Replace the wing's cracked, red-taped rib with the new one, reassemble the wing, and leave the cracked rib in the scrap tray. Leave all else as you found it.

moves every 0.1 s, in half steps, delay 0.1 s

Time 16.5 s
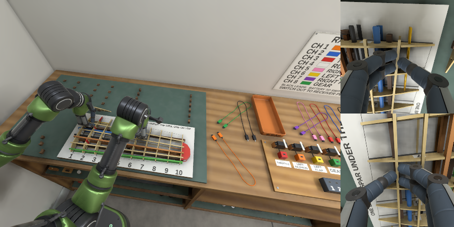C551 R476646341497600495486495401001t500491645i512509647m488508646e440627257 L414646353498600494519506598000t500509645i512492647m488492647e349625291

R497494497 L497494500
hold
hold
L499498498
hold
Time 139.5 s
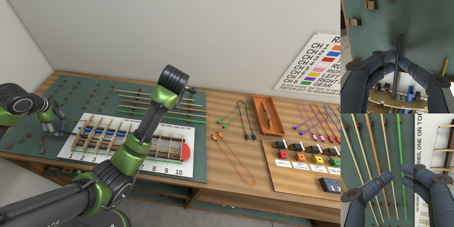C551 R508625365502599513486513402011t500485645i512513646m488514647e462614279 L384647340498598481512519597003t500511645i512491647m488491647e332629277

L510498497
L509498498
L509500498
hold
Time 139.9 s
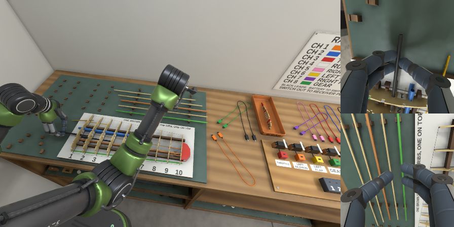C551 R508625365501599513486513402011t500485645i512513646m488514647e462614279 L386647340497598481512519597003t500511645i512491647m488491647e333629278

hold
hold
L499498498
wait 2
L506498498
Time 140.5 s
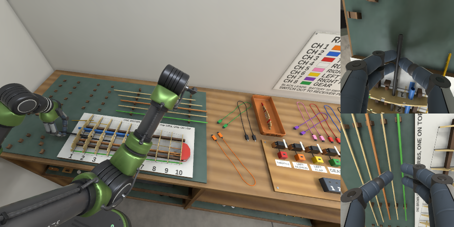C551 R508625365502599513486513402011t500485645i512513646m488514647e462614279 L387647340497598481512519597003t500511645i512491647m488491647e333629279

L515498496
L527500496
L536500494502498499500
L538498493
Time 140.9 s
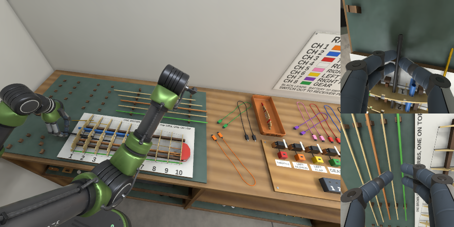C551 R508625365502599513486513402011t500485645i512513646m488514647e462614279 L391647340497598481512519597003t500511645i512491647m488491647e335629280

L535498492
L529498494
L525498495
L517500496499500498500
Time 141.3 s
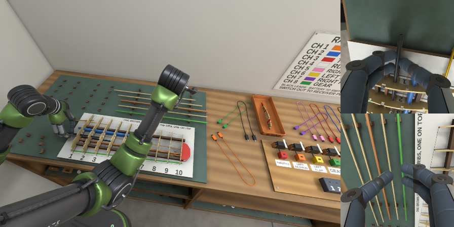C551 R508625365502599513486513402011t500485645i512513646m488514647e462614279 L396647339498598481511519598003t500511645i512491647m488491647e338629282

L515500496
L513500497
L513498497
L509498498
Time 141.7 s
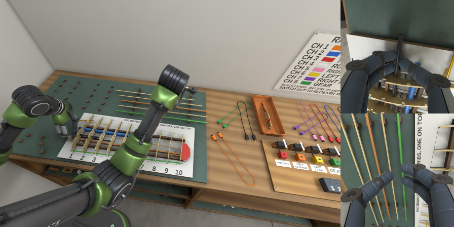C551 R508625365502599513486513402011t500485645i512513646m488514647e462614279 L399647338498598481511519597003t500511645i512491647m488491647e339628282

hold
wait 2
Lt500497499i500503499
Lt500499500i500501500m500501500
Lt500501500i500499500m500499500
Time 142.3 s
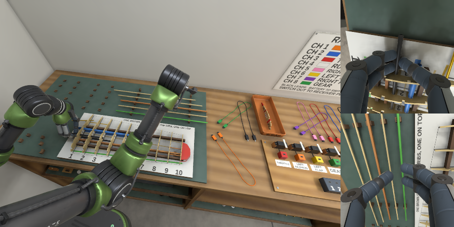C551 R508625365502599513486513402011t500485645i512513646m488514647e462614279 L400647338498598481511519598003t500511645i512491647m488491647e340628283

Lt500502500i500498500m500498500
Lt500502500i500497500m500497500
Lt500502500i500498500
Lt500501500i500498500m500498500
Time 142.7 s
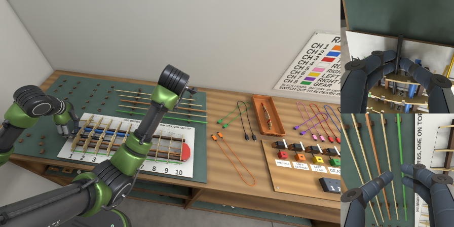C551 R508625365501599513486513402011t500485645i512513646m488514647e462614279 L400647338498598481511519598007t500513645i512489647m488488647e340628283

hold
L496498498
L484498500504500499500
L470498501510500500500
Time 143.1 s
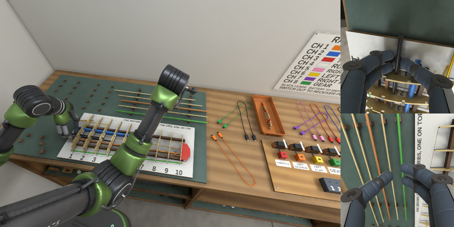C551 R508625365501599513486513402011t500485645i512513646m488514647e462614279 L399647338498598481511519598009t500514645i512487647m488487647e339628282

L448500503517502499500
L431498504522502498500
L423500503523502497500
L424498505523502497500
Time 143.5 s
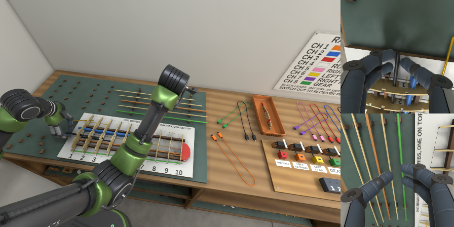C551 R508625365501599513486513402011t500485645i512513646m488514647e462614279 L390647339499600492512508599009t500514645i512487647m488487647e331629275

L444500514517502499500
L468500521512500498500
L495500519506500501500
L510500512
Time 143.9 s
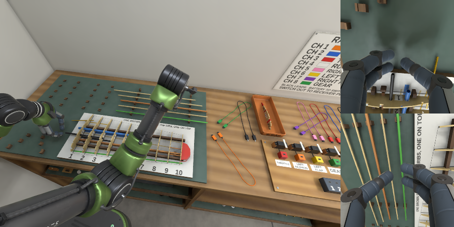C551 R508625365502599513486513402011t500485645i512513646m488514647e462614279 L383647343500600500513500599009t500514645i512487647m488487647e326629271

L518500503
L520500496
L525500495
L529498494
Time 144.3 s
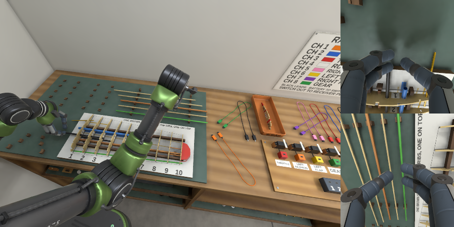C551 R508625365502599513486513402011t500485645i512513646m488514647e462614279 L387647343500600500513500599009t500514645i512487647m488487647e328629273

L535498495
L533498494
L529500494
L525500495
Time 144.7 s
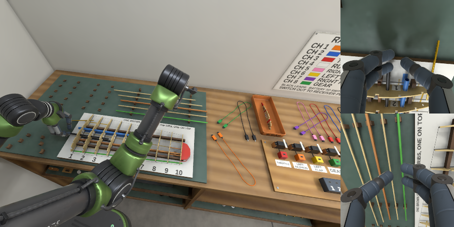C551 R508625365502599513486513402011t500485645i512513646m488514647e462614279 L392647342500600500513500599009t500514645i512487647m488487647e331629275

L517498496
L513498497
L507498497
hold
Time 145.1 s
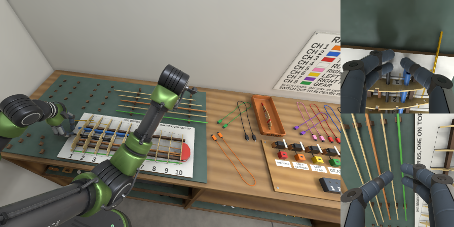C551 R508625365502599513486513402011t500485645i512513646m488514647e462614279 L395647342500600500513500599009t500514645i512487647m488487647e332629276

hold
hold
L499492498t500499500i500501500m500502500
L499486498m500501500
L499474498
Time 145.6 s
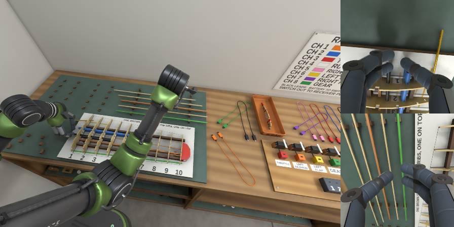C551 R508625365502599513486513402011t500485645i512513646m488514647e462614279 L395646342500600500513500599009t500513645i512488647m488488647e333629276

L497466503500500497500
L491458515501500494500
L485458533498500488500
L474468563498498478500
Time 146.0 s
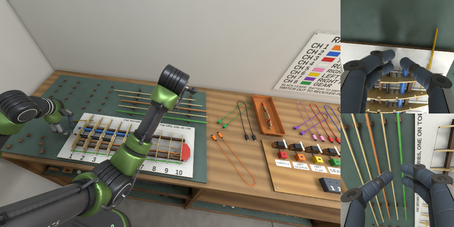C551 R508625365501599513486513402011t500485645i512513646m488514647e462614279 L395641343502600500513500599008t500513645i512488647m488488647e335629279

L464486589496498470500
L464510589496498470500
L470530571498498476500
L482542541
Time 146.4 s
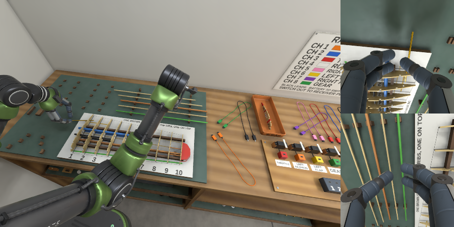C551 R508625365501599513486513402011t500485645i512513646m488514647e462614279 L391639356517599497512501599008t500513645i512488647m488488647e334629281

L490546516
L497542503
L499534498
hold
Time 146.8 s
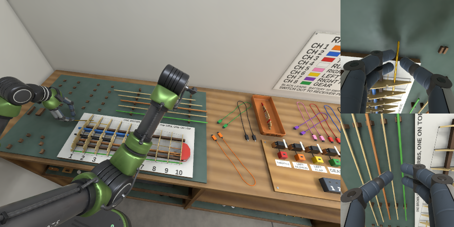C551 R508625365502599513486513402011t500485645i512513646m488514647e462614279 L389647360521598498511500599007t500513645i512488647m488488647e332629279

L499510498
hold
hold
hold
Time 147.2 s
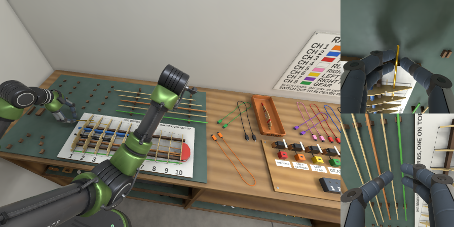C551 R508625365502599513486513402011t500485645i512513646m488514647e462614279 L389649360521598498511500599007t500513645i512488647m488488647e331629278

L499506498
L499514498
L499518498
L499516498
L499512498
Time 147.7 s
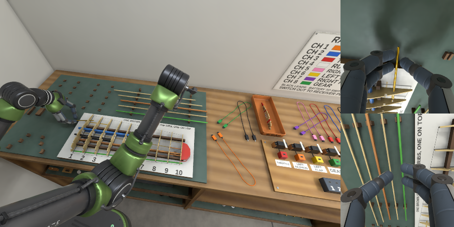C551 R508625365502599513486513402011t500485645i512513646m488514647e462614279 L389651360521598498511500599007t500513645i512488647m488488647e331629277

L499510498
hold
hold
hold
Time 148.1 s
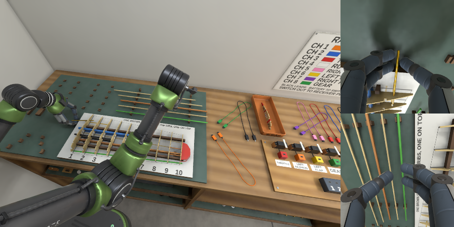C551 R508625365502599513486513402011t500485645i512513646m488514647e462614279 L389653360521598498511500599007t500513645i512488647m488488647e331629277

hold
Lt500495500i500505500m500506500
hold
Li500505500m500506500
Lt500499500i500501500m500502499
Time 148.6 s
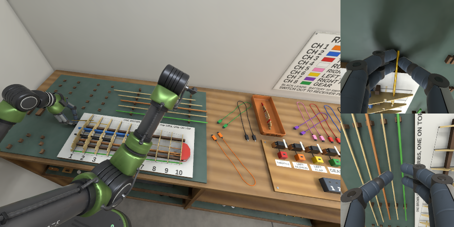C551 R508625365502599513486513402011t500485645i512513646m488514647e462614279 L389653360521598498511500599001t500510646i512491647m488492648e331629277

Lt500496498i500503498m500504498
hold
Lt500494498i500504498m500505498
Lt500495498
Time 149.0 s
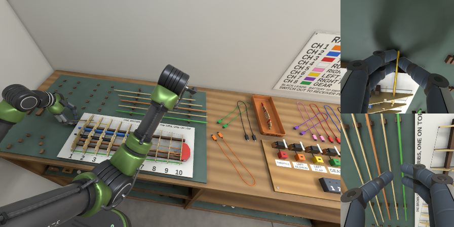C551 R508625365502599513486513402011t500485645i512513646m488514647e462614279 L389653360521598498511500599000t500509645i512492646m488492647e331629277

hold
Li500504499
hold
hold
L500494500499502506500
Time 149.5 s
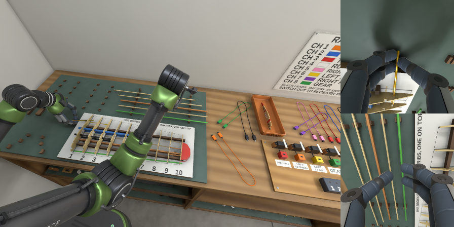C551 R508625365502599513486513402011t500485645i512513646m488514647e462614279 L389653360521598498511500599000t500509645i512492647m488492647e331629277

L502488499500504513500
L504482499502504522500
L506480501503504526500
L506480501503504526500
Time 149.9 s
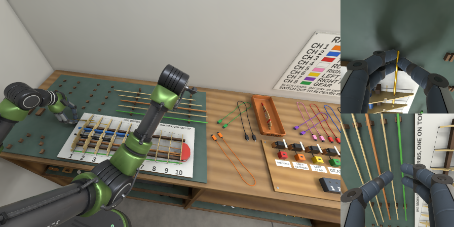C551 R508625365502599513486513402011t500485645i512513646m488514647e462614279 L390651360511599498513500599000t500509645i512492647m488492647e333629280

L508482501503504523500
L516488497
L523492497
L519496495500500503500
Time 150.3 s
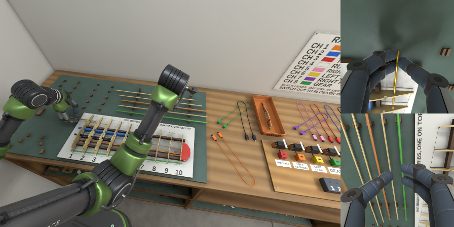C551 R508625365502599513486513402011t500485645i512513646m488514647e462614279 L392648360501600500515500599000t500509645i512492647m488492647e337628283

L512498496
hold
hold
hold
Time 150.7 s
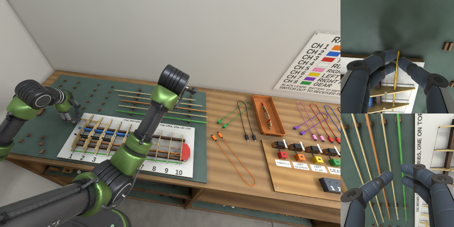C551 R508625365502599513486513402011t500485645i512513646m488514647e462614279 L394648360500600499515501599000t500509645i512492647m488492647e338628284

L500500500
L503500497
L506500498
L509498498
L509498498
L509498498
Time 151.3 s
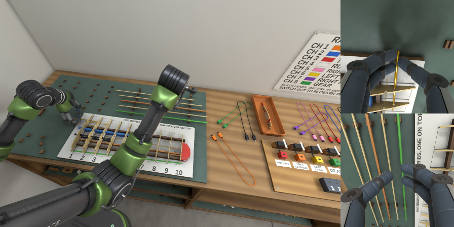C551 R508625365502599513486513402011t500485645i512513646m488514647e462614279 L395648360500600499515501599000t500509645i512492647m488492647e339628285

hold
hold
hold
hold
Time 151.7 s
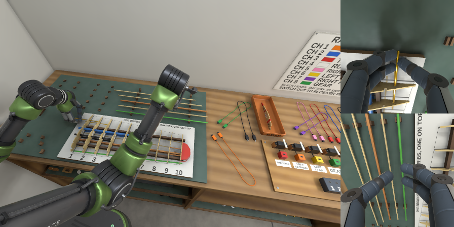C551 R508625365502599513486513402011t500485645i512513646m488514647e462614279 L396648360500600499515501599000t500509645i512492647m488492647e339628285

L507498497
L515498496
L523500494
L526500494
L526498494
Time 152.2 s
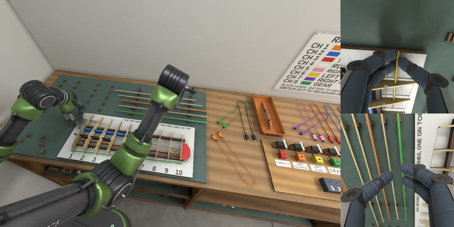C551 R508625365502599513486513402011t500485645i512513646m488514647e462614279 L399648359500600499515501599000t500509645i512492647m488492647e341628286

L523498497
L515498496
hold
L502498499502500499500
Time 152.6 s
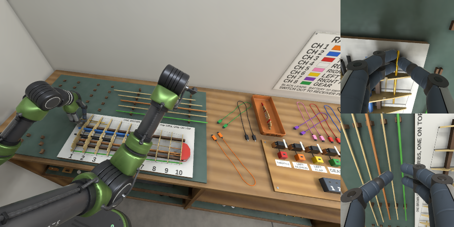C551 R508625365501599513486513402011t500485645i512513646m488514647e462614279 L403648359500600499515501599000t500509645i512492647m488492647e343627287

hold
hold
hold
Lt500498499i500502499m500502499
Lt500501500i500501500m500501500
